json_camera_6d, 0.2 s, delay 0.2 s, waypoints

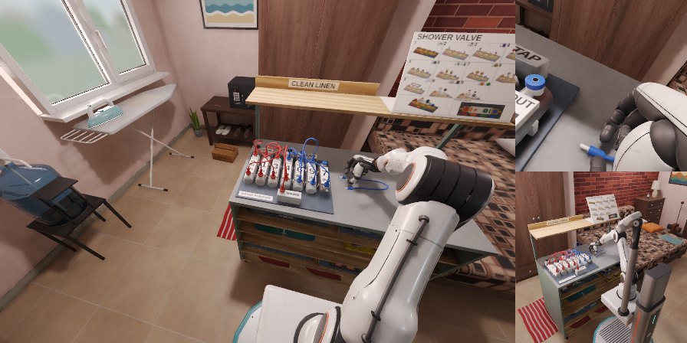R 484 30 937, -24 65 72, 22 -69 69, 11, tips 25 43 155, 25 90 157, 9 62 105, -14 57 93, -30 55 84. Base. Head 14 43. Camera 1541, 0 -73 -69
{"arm": {"position": [0.484, 0.030, 0.937], "rotation": [-0.946, -0.324, -0.019, 0.222, -0.688, 0.690], "gripper": 0.011, "thumb": [0.025, 0.043, 0.155], "index": [0.025, 0.090, 0.157], "middle": [0.009, 0.062, 0.105], "ring": [-0.014, 0.057, 0.093], "little": [-0.030, 0.055, 0.084]}, "base": [0.000, 0.000, 0.000], "head": [0.236, 0.757]}

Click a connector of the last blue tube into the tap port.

{"arm": {"position": [0.485, 0.034, 0.942], "rotation": [-0.949, -0.314, -0.016, 0.216, -0.690, 0.691], "gripper": 0.012, "thumb": [0.024, 0.043, 0.155], "index": [0.025, 0.089, 0.157], "middle": [0.009, 0.062, 0.105], "ring": [-0.014, 0.057, 0.093], "little": [-0.030, 0.055, 0.084]}, "base": [0.000, 0.000, -0.001], "head": [0.236, 0.757]}
